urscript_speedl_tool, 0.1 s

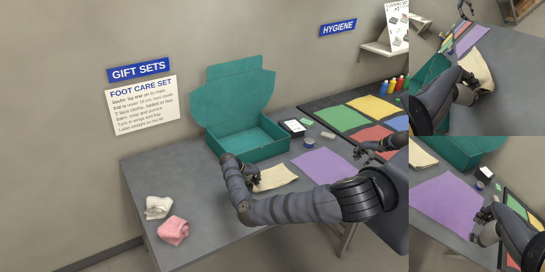R 717 926 1057, -7 100 2, -50 -6 87, 29, tips 15 25 124, 21 69 125, 4 69 125, -12 70 121, -28 71 109. L 194 990 981, 11 99 5, -92 12 -39, 3, tips 16 -42 122, 21 -60 125, 4 -61 125, -13 -57 122, -28 -58 109. Base. Camera 1809, -2 58 81, 100 3 0

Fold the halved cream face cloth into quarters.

speedl(in_tool([0.000, 0.000, 0.000, 0.00, 0.00, 0.00]), a=5) # right
rq_move(178) # right
set_thumb([0.000, 0.000, 0.000]) # right
set_index([0.000, 0.000, 0.000]) # right
set_middle([0.000, 0.000, 0.000]) # right
set_ring([0.000, 0.000, 0.000]) # right
set_little([0.000, 0.000, 0.000]) # right
speedl(in_tool([0.010, -0.007, -0.047, -0.18, 0.07, 0.00]), a=5) # left
rq_move(255) # left
set_thumb([0.000, 0.000, 0.000]) # left
set_index([0.000, 0.000, 0.000]) # left
set_middle([-0.002, 0.009, -0.006]) # left
set_ring([0.000, 0.000, 0.000]) # left
set_little([0.000, 0.000, 0.000]) # left
set_base([0.000, 0.000, 0.00])
